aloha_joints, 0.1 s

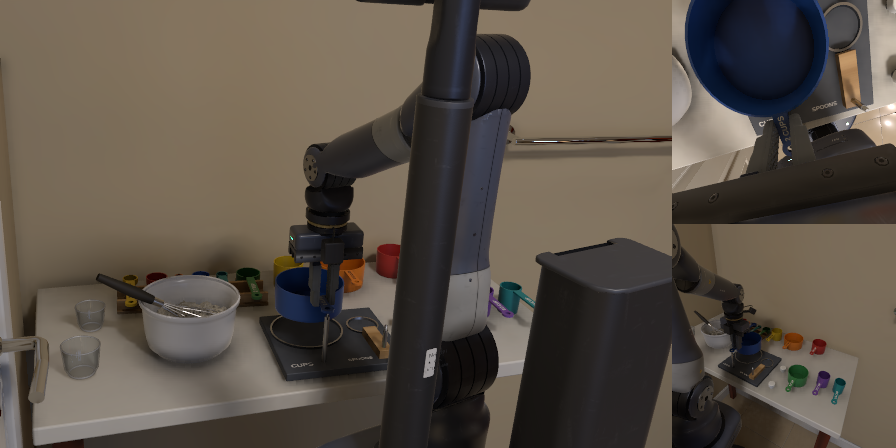R joints -3 6 112 0 63 16, 350 13 959, -1 0 -100, -24 -97 1, 15. Torso joints 445. Base. Camera -577 593 1491, 79 -51 -35, -52 -85 7
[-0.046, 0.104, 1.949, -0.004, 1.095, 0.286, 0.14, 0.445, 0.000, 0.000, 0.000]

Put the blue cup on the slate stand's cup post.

[-0.045, 0.113, 1.959, -0.005, 1.075, 0.284, 0.08, 0.445, 0.000, 0.000, 0.000]
